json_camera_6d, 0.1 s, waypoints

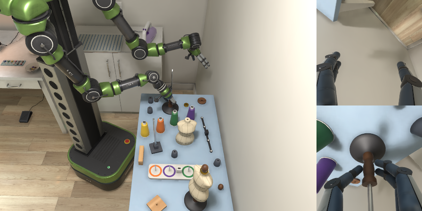R 76 -31 1555, 29 42 86, -66 -56 50, 27, tips 0 -23 145, 12 21 146, -12 21 145. L 292 -303 1719, 47 58 67, -51 -44 74, 126, tips 0 75 145, 12 -74 147, -12 -74 147. Base. Camera 1977, 0 -68 -74
{"right": {"position": [0.076, -0.031, 1.555], "rotation": [-0.688, 0.717, -0.113, -0.664, -0.560, 0.495], "gripper": 0.027, "thumb": [0.000, -0.023, 0.145], "index": [0.012, 0.021, 0.146], "middle": [-0.012, 0.021, 0.145]}, "left": {"position": [0.292, -0.303, 1.719], "rotation": [-0.724, 0.684, -0.087, -0.508, -0.444, 0.738], "gripper": 0.126, "thumb": [0.000, 0.075, 0.145], "index": [0.012, -0.074, 0.147], "middle": [-0.012, -0.074, 0.147]}, "base": [0.000, 0.000, 0.000]}

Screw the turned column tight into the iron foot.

{"right": {"position": [0.079, -0.029, 1.553], "rotation": [-0.205, 0.933, -0.297, -0.975, -0.166, 0.150], "gripper": 0.019, "thumb": [0.000, -0.019, 0.145], "index": [0.012, 0.016, 0.147], "middle": [-0.012, 0.017, 0.146]}, "left": {"position": [0.293, -0.303, 1.720], "rotation": [-0.724, 0.684, -0.087, -0.508, -0.444, 0.738], "gripper": 0.126, "thumb": [0.000, 0.075, 0.145], "index": [0.012, -0.074, 0.147], "middle": [-0.012, -0.074, 0.147]}, "base": [0.000, 0.000, 0.000]}
